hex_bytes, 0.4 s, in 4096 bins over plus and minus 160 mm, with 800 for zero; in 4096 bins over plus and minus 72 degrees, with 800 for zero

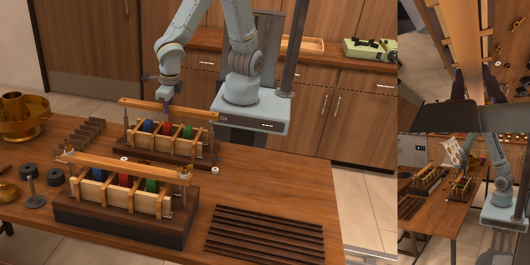R -75 530 1056, 0 100 0, -24 0 -97, 29. Base. Camera 704, 3 51 86, 100 -5 0

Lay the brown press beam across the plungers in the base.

7FF7FF83D800800800BFF800800800
